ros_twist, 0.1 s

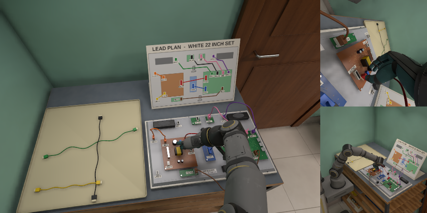R 457 -110 920, 42 1 -91, -6 100 -1, 21, tips 13 22 105, 18 56 106, 4 56 105. Base. Camera 159 35 1601, 58 -7 -81, -13 -99 0

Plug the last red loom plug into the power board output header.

twist: {linear: {x: 0.024, y: -0.004, z: -0.022}, angular: {x: 0.15, y: 0.05, z: 0.17}}
gripper: {position: 0.021}
thumb: {thumb_x: 0.000, thumb_y: 0.000, thumb_z: 0.000}
index: {index_x: 0.000, index_y: 0.000, index_z: 0.000}
middle: {middle_x: 0.000, middle_y: 0.000, middle_z: 0.000}
cmd_vel: {linear: {x: 0.000, y: 0.000}, angular: {z: 0.00}}
